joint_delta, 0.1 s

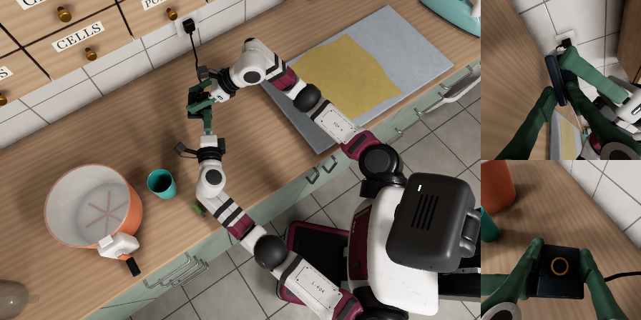R joints 60 53 74 -121 85 3, 627 -311 155, 76 21 -61, 15 -98 -14, 50. L joints 80 -15 25 -100 42 16, 582 -273 134, 30 -95 -13, -2 -14 99, 13. Torso joints 613. Camera 391 148 960, 8 -35 -93, -98 -20 -1

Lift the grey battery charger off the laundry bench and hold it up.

R503499508499507511489 L490502522484506517487
